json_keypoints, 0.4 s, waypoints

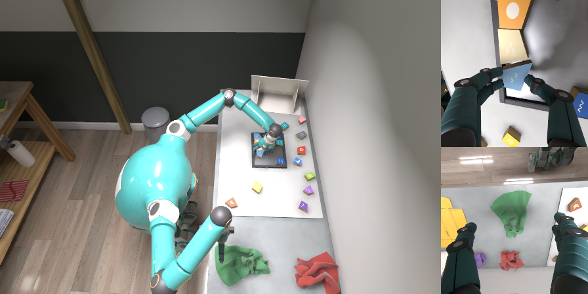R 333 -341 260, 0 0 -100, 0 100 0, 126, tips 0 -75 146, 12 74 147, -12 74 147. L 525 241 52, -25 9 -96, 97 -6 -25, 33, tips 0 25 145, 12 -26 146, -12 -24 146. Base. Camera 368 -735 1412, -4 60 -80, 100 4 -2
{"right": {"points": [333.8, -340.9, 379.8, 333.1, -414.0, 259.8, 333.2, -267.9, 259.8], "thumb": [0.0, -74.9, 145.6], "index": [11.5, 73.7, 146.7], "middle": [-11.5, 73.6, 146.7]}, "left": {"points": [555.2, 230.6, 167.6, 550.9, 239.7, 45.1, 500.0, 243.0, 58.5], "thumb": [0.0, 24.7, 145.0], "index": [11.5, -25.7, 146.5], "middle": [-11.5, -24.3, 146.1]}, "base": [0.0, 0.0, 0.000]}

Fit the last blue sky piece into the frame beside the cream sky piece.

{"right": {"points": [332.8, -340.6, 380.6, 332.8, -413.7, 260.6, 332.9, -267.6, 260.6]}, "left": {"points": [561.2, 230.5, 161.1, 542.6, 242.3, 41.7, 506.6, 244.5, 53.5], "thumb": [0.0, 10.8, 140.0], "index": [11.5, -13.7, 142.5], "middle": [-11.5, -13.3, 143.1]}, "base": [-0.1, -0.2, 0.000]}
